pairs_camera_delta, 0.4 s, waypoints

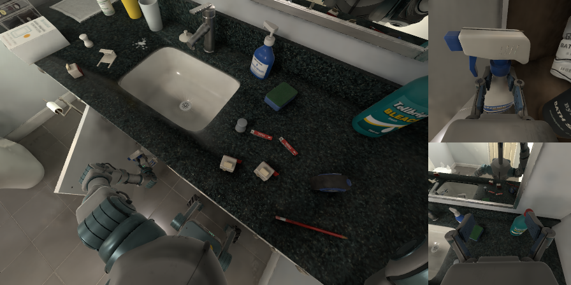R 324 -179 108, 43 -57 70, 89 38 -24, 96. L -509 100 1036, -54 -63 55, 83 -52 22, 30. Base. Head 35 66. Camera 1335, 0 -39 -92

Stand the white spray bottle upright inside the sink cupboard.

R: position x=+1 y=+1 z=+0 rotation rx=-0.2 ry=+0.3 rz=-0.3 | L: position x=+30 y=-74 z=+32 rotation rx=-0.2 ry=+5.4 rz=+13.4 grip=-30 | base forward=+0 left=+0 turn_left=+0.0
